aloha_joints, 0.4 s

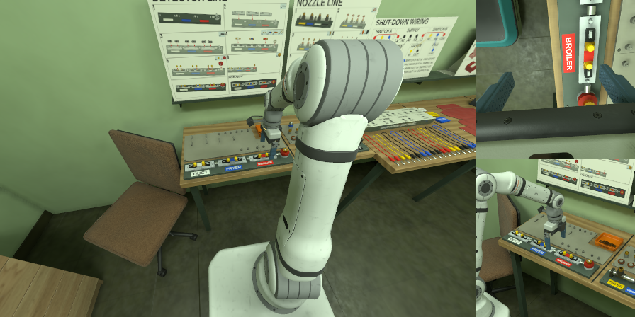R joints 9 14 111 0 55 78, 514 -73 141, 0 0 -100, 100 5 0, 110. Torso joints 410. Camera 3 138 627, 69 -11 -72, -15 -99 0
[0.162, 0.245, 1.929, 0.006, 0.966, 1.353, 1.00, 0.410]

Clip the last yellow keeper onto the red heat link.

done
